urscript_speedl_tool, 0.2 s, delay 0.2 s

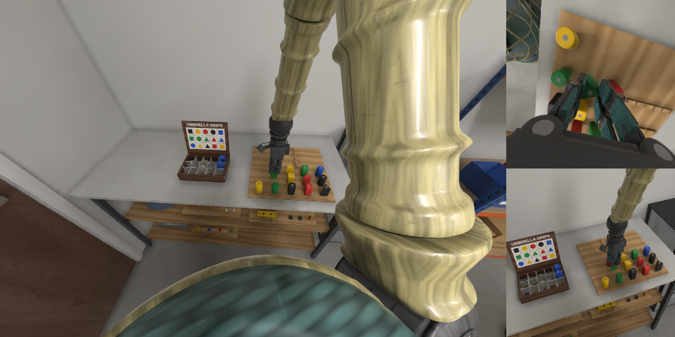R 98 551 541, 0 100 1, 8 -1 100, 24. Base. Head -24 46. Camera 661, 0 72 70, 100 0 0

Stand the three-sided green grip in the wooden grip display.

speedl(in_tool([0.227, 0.038, -0.050, 0.03, -0.01, -0.04]), a=5)
rq_move(214)
set_base([0.000, 0.000, 0.00])
set_head([0.00, 0.00])
